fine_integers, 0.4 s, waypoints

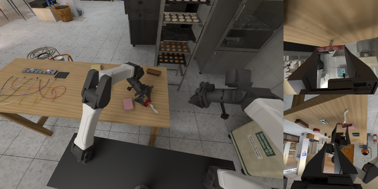R 370 -187 190, 40 70 -59, -88 48 -3, 20. L 422 50 48, -35 -69 -64, 89 -46 1, 64. Camera 27 12 648, 59 10 -80, 16 -99 0
36984,-18678,18987,-11693,19371,5551,1996,42156,4967,4753,21350,12961,-9953,6398

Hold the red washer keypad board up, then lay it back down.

37046,-18668,18994,-11674,19365,5546,1941,42717,5542,4336,21280,12988,-10019,6095
